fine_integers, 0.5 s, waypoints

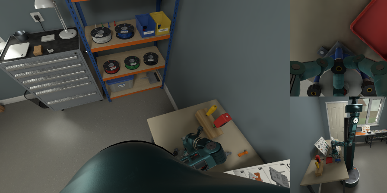R 207 -287 93, 0 0 -100, -97 -24 0, 19, tips 0 -17 152, 15 9 151, -16 9 151. Base. Camera 100 -17 861, 55 -13 -82, -23 -97 0
20749,-28699,9332,-24736,19340,-39,1877,0,-1707,15150,1539,889,15132,-1577,910,15128,0,0,0

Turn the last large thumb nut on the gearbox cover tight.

20747,-28748,9467,-16620,26653,-10,389,0,799,13646,-1462,-812,12882,1474,-890,12878,-3,1,2
